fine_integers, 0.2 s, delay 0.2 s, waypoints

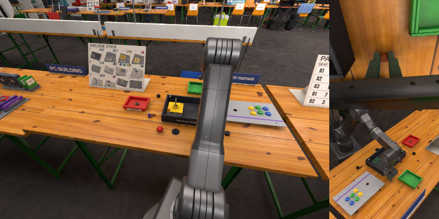R 686 93 15, 0 0 -100, 96 28 0, 14. Base. Camera -93 38 569, 67 33 -67, 45 -90 0
68643,9321,1485,-18808,-25161,-37,1433,0,0,0

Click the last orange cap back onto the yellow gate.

68649,9325,4198,-18843,-25181,-7,682,10,-19,-5
